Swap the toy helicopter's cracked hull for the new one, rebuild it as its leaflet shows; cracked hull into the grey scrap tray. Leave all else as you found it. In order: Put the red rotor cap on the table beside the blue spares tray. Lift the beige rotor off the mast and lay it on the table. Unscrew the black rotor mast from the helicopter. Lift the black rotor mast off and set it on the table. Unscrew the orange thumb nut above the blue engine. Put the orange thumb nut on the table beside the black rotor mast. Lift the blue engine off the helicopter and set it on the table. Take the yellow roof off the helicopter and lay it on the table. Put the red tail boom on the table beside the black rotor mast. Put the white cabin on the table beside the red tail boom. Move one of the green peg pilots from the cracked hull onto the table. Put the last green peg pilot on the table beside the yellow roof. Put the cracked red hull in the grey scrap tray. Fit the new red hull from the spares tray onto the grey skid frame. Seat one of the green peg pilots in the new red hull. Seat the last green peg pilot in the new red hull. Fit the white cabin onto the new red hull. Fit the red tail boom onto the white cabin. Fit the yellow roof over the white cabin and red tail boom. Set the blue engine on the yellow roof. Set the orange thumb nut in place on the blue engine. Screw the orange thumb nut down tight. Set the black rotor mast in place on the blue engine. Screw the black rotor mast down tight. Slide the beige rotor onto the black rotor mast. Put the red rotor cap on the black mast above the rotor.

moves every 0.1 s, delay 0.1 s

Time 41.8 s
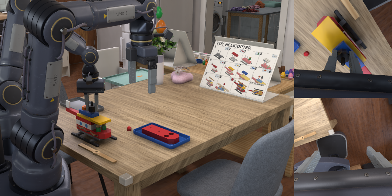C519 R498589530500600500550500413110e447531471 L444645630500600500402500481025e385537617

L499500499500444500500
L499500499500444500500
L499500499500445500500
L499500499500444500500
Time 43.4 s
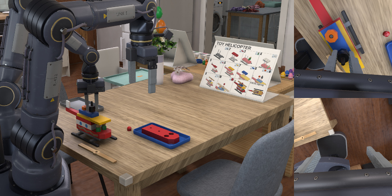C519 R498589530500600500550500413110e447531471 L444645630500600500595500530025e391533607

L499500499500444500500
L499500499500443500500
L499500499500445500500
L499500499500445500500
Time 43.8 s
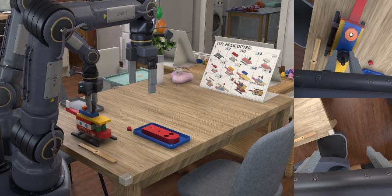C519 R498589530500600500550500413110e447531471 L444645630500600500531500595025e395532600

L500500499500444500500
L499500499499443500500e519500479
L499500499499443500500e531502465
L499500499500448500500e538507456
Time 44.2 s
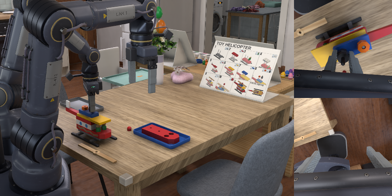C519 R498589530500600500550500413110e447531471 L444645630500600500460500592025e400532595

L500498499500467500500e528507466
L500496500500488500500
hold
hold
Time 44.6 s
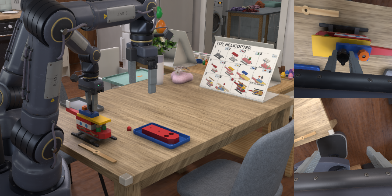C519 R498589530500600500550500413110e447531471 L444644630500600500427500569025e410534582

hold
L500492502501506500500e501500494
L500486506501511500500e502500493
L502490512500513500500e508503499
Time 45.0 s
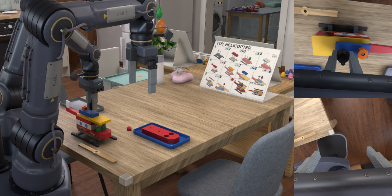C519 R498589530500600500550500413110e447531471 L445641631500600501433500574025e410534580

L503499517500514500500e513507507
L503503517500522500500e507505514
L502503513500532500500
L502503511500534499500
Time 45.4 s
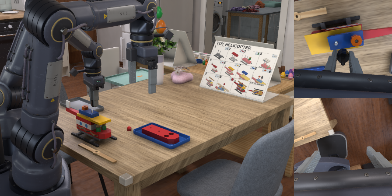C519 R498589530500600500550500413110e447531471 L446641637500600500455500589025e413535583

L502504512500532499500e494500523
L504508519500536500500e498504529
L506511527500541500500
L507513532500546499500
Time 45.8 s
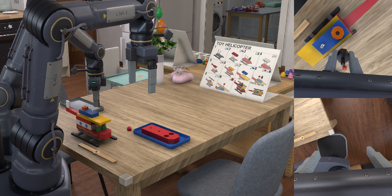C519 R498589530500600500550500413110e446531471 L448645646500600500516500599025e412537597

L507514535500551499500
L507513535501551499500
L507512532501548500500
L505510525500541500500
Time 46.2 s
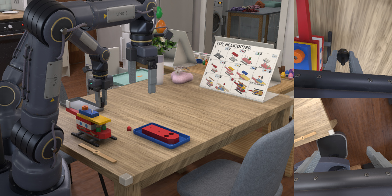C519 R498589530500600500550500413110e446531471 L452651661500600500579500561025e414544612

L504507517500534500500
L503506515500538499500
L503506514500544499500
L502507514500547500500
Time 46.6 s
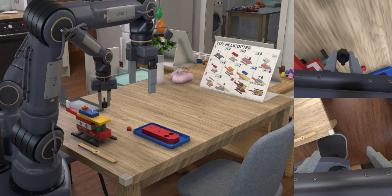C519 R498589530500600500550500413110e446531471 L453654668500600500599500515025e414547619

L502507513501544500500
L503507512501535500500
L503508513500526499500
L504517518500526500500
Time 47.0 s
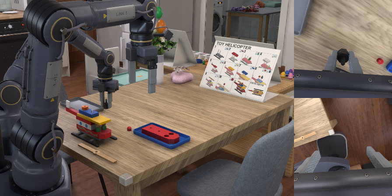C519 R498589530500600500550500413110e446531471 L455658675500600500589500455025e412553627

L505528524500531500500
L504531519500531500500
L502525510501525499500
L501514503501514499500
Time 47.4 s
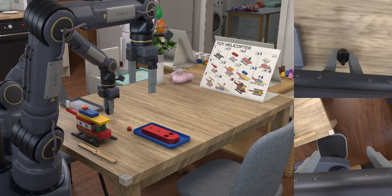C519 R498589531500600500550500413110e446531471 L457669682500600499565500424025e414562635

hold
hold
L499499499500500500500
L499499500
hold
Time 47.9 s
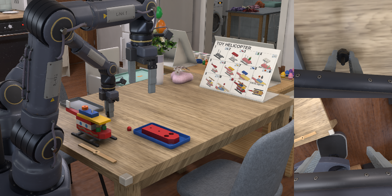C519 R498589530500600500550500413110e446531471 L457671683500600500558500419025e414565637

hold
L499504499
L499508499500500500512
L500506499
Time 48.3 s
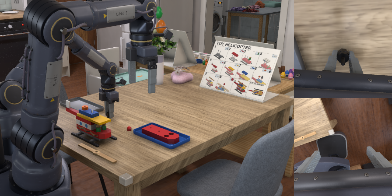C519 R498589530500600500550500413110e446531471 L457673683500600500558500419025e415565637

L500502499
hold
hold
hold
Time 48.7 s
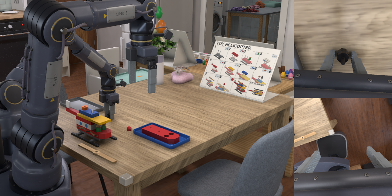C519 R498589530500600500550500413110e446531471 L457674683500600500558500419037e415566638

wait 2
L499492500
L499484500
L500475499
L499469497500504500500
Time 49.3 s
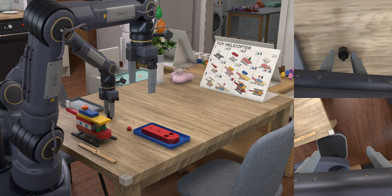C519 R498589530500600500550500413110e446531471 L457668683500600500558500419037e413563636

L496461491500522500500
L492458484500539500500
L490466480500539500500
L489478479500530501500
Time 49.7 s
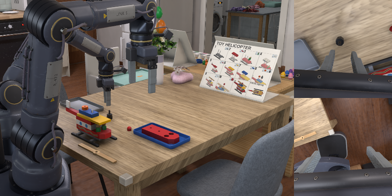C519 R498589530500600500550500413110e446531471 L454652677501600500518500402037e404553632

L492487483500529501500
L495492489500531500500
L494494489500540500500
L493493486500548500500
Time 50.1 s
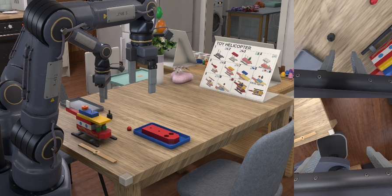C519 R498589530500600500550500413110e447531471 L451648671500600500469500405037e398549630

L492493485500549500500
L493493486500544500500
L492493484500540500500
L490492481500538500500
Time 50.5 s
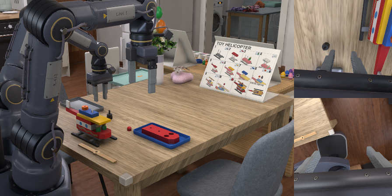C519 R498589530500600500550500413110e446531471 L449646666500600501420500440037e393547629

L488490475500543500500
L486489471500548501500
L485489471500549501500
L486489473499547500500
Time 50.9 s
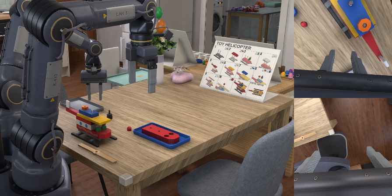C519 R498589530500600500550500413110e447531471 L443641654500600501401500512037e383541624

L489492479499540500500
L493494485500533500500
L495496490500535500500
L495497491499539500500
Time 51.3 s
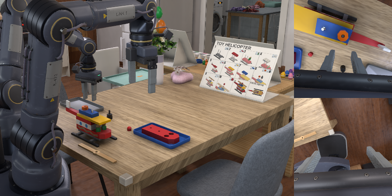C519 R498589530500600500550500413110e447531471 L440639647500600501418500558037e378539621

L494497490499531500500
L493497487500522500500
L493500485500516500500
L493504485500515500500e490503505
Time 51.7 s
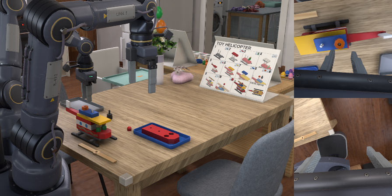C519 R498589530500600500550500413110e447531471 L437638642500600500452500588037e374538619

L495504490500511500500e489506510
Le493505507
hold
L500499499
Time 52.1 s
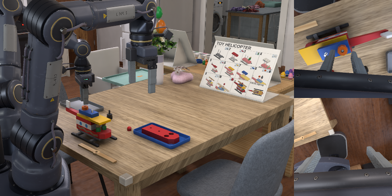C519 R498589530500600500550500413110e447531471 L436639639500600500461500592037e371539621

hold
L499504499500502500500
L499510499500504500500e501506510
L500513499500504500500e502508513
L500513499500502500477
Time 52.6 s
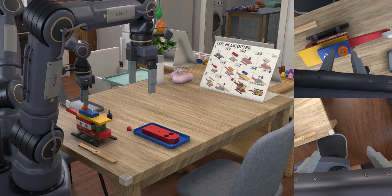C519 R498589530500600500550500413110e447531471 L436641639500600500464500593037e371541623

L500509499
L499504499
L499501499
hold
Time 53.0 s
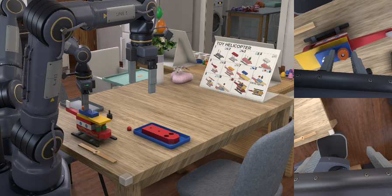C519 R498589530500600500550500413110e447531471 L436646639500600500466500594027e373542626

hold
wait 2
L499501500500498500500
L499502500500494500500
L499502500500483500500
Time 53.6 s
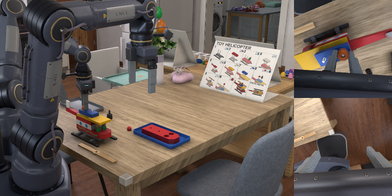C519 R498589530500600500550500413110e447531471 L436646639500600500465500594025e373542626

L499502500500473500500
L499502500500473500500
L499502499500477500500
L499502499500480500500
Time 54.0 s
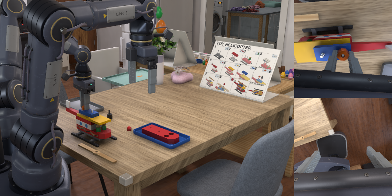C519 R498589530500600500550500413110e447531471 L436646639500600500435500576025e374542625

L500502499500480500500
L500502499500480500500
L499502499500477500500
L499501499501464500500
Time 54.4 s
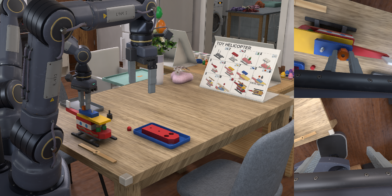C519 R498589530500600500550500413110e447531471 L436646639500600500416500554025e374541624

L499501499501450500500
L500500499500443500500
L500500499500442500500
L500500499500443500500
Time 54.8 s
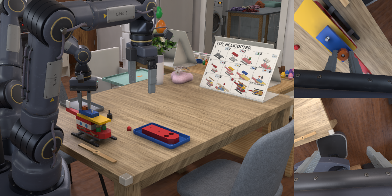C519 R498589530500600500550500413110e447531471 L436646639500600500401500483025e376539622

L500500499500443500500
L500500499500443500500
L500500499500443500500
L500500499500443500500
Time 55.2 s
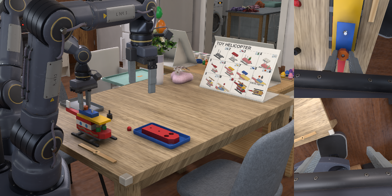C519 R498589530500600500550500413110e447531471 L436646639500600500447500415025e377538619

L500500500500442500500
L500500500500443500500
L500500500500444500500
L500500500500444500500
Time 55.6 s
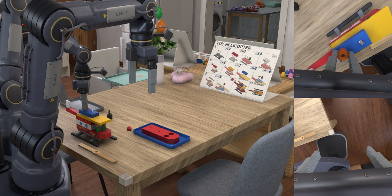C519 R498589530500600500550500413110e447531471 L436646639500600500519500402025e379537618

L500500500500442500500e503500499
L500500500500443500500
L500500500500443500500
L500500500500443500500
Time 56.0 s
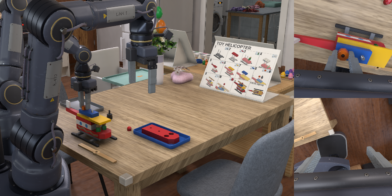C519 R498589530500600500550500413110e447531471 L436646639500600500591500458025e380536616

L500500500500443500500
L500500500500442500500
L500500500500442500500
L500500500500444500500
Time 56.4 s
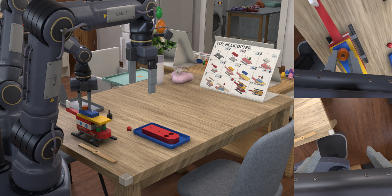C519 R498589530500600500550500413110e447531471 L436645639500600500591500542025e382536614

L499500500500444500500
L499500500500444500500
L499500500500443500500
L499500500500443500500
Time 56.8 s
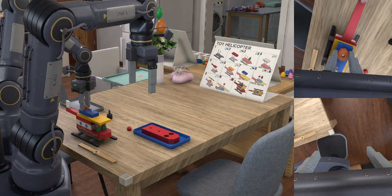C519 R498589530500600500550500413110e447531471 L436645639500600500530500595025e384535612

L499500500500446500511
L499500499500466500500
L499500499500485500500
hold
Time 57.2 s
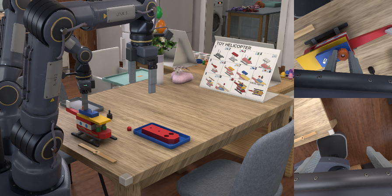C519 R498589530500600500550500413110e447531471 L436645639500600500469500595025e385534611

L500500500500499500500
hold
hold
L499499499
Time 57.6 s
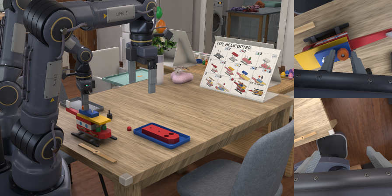C519 R498589530500600500550500413110e447531471 L436646639500600500465500594036e385534611

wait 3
L499500499500525500500
L499500499500550500500
L499499500500559500500e493503508
L499499500500560500500
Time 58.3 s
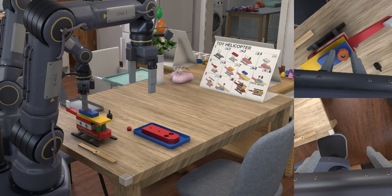C519 R498589530500600500550500413110e447531471 L436646639500600500512500599036e383535612

L499499500500559500500
L499500499500559500500
L499500499500558500500
L499500499500560500500
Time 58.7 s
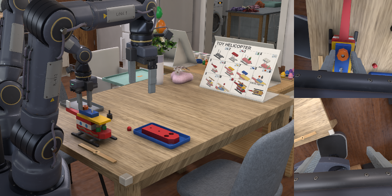C519 R498589530500600500550500413110e447531471 L436646639500600500585500553036e381536614

L500499500500560500500
L500499500500559500500
L499499500500560500500
L499500499500560500500
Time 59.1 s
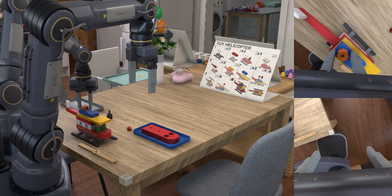C519 R498589530500600500550500413110e447531471 L436646639500600500594500467036e380536616

L499499499500558500500
L499499499500560501500
L499499500500560500500
L500500499500559500500
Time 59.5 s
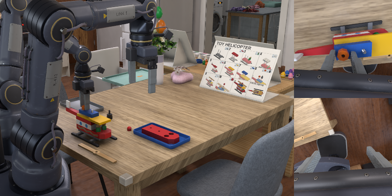C519 R498589530500600500550500413110e447531471 L436645639500600500544500410036e379537617

L500500499500558500500
L499499499500559500500
L499499500500559500500e494504507
L499499500500560500500
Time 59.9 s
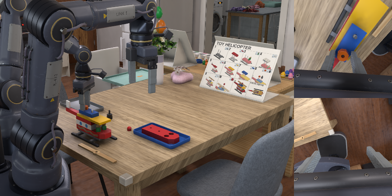C519 R498589530500600500550500413110e447531471 L436646639500600500458500409036e378538619

L499500500500559500500
L500499499500560500500
L499499499500558500500
L499499499500560500500
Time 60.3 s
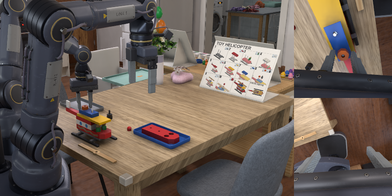C519 R498589530500600500550500413110e447531471 L436646639500600500403500475036e376540622

L499500499500560500500
L499500499500560500500
L499499500500558500500
L500499500500555500479
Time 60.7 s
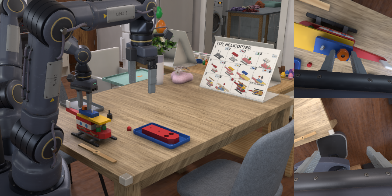C519 R498589530500600500550500413110e447531471 L436646639500600500421500561036e374541624

L500499499500536499500
L499500499500515500500
L499499500500505500500
L500499500
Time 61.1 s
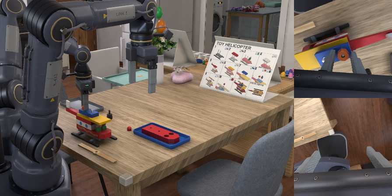C519 R498589530500600500550500413110e447531471 L436646639500600500464500593029e373542625

hold
hold
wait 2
L500499499500475500500
L500499499500450500500
